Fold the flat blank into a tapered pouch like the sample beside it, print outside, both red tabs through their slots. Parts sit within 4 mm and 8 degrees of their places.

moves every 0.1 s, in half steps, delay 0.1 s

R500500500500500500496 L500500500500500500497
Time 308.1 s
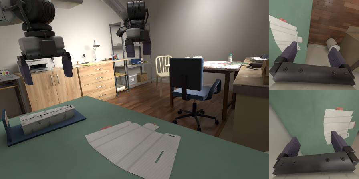C516 R440520361500600500569500572094e359470374 L505513434500600500569500572094e500472516

R506496513500494500500 L501496506500498500500
R516488534500484500489 L503492516500494500492
R528480560500474500500 L506486531500490500500
R535474579500466500483 L507480539498486501486
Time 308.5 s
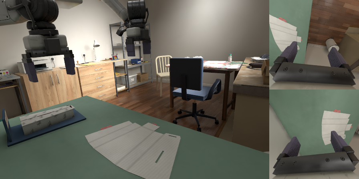C516 R442518366500600500564500577089e360470375 L505512436500600500567500574091e500472517

R539472588500462500500 L509476542498484501500
R541470591500460500493 L510478544498482501495
R540470589500458500500 L510478544500482500500
R540470589500458500493 L508478545501484502495
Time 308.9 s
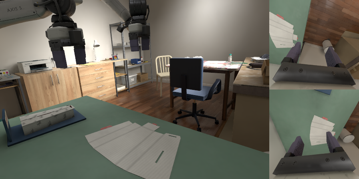C516 R450512383500600499541500591070e367471377 L507508445500600498558501581075e501471526

R540470589501460502500 L507476543499484503500
R543470590500460500493 L509478542498484501495
R542470589502460499500 L509478542498484501500
R540470589502460499493 L507478543498484501495
